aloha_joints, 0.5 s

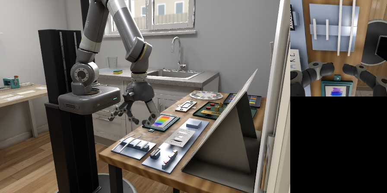R joints -31 16 -49 127 3 52 136, 453 -97 66, 0 0 -100, -100 -1 0, 16, tips 0 -21 158, 30 124 157, 0 18 160, -30 124 157. Torso joints 696. Camera 864 -718 379, -51 82 -26, 85 52 -2
[-0.540, 0.271, -0.860, 2.210, 0.056, 0.908, 2.374, 0.10, 0.000, -0.021, 0.158, 0.030, 0.124, 0.157, 0.000, 0.018, 0.160, -0.030, 0.124, 0.157, 0.696]

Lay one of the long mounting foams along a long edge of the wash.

[-0.328, 0.359, -0.846, 2.140, 0.126, 0.927, 2.135, 0.10, 0.000, -0.020, 0.158, 0.030, 0.124, 0.157, 0.000, 0.018, 0.160, -0.030, 0.124, 0.157, 0.696]
